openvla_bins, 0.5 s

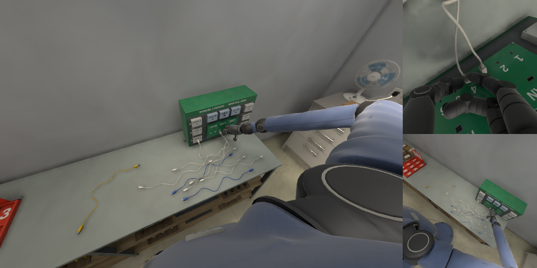R 206 -24 1124, -41 5 91, -86 -34 -37, 0, tips 0 -23 171, 15 4 173, -15 -25 119. Base. Head -24 47. Camera 925, 0 -68 -73

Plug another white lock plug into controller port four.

128 128 128 128 128 128 1 128 129 128 128 127 128 128 128 128 128 128 128 128 128
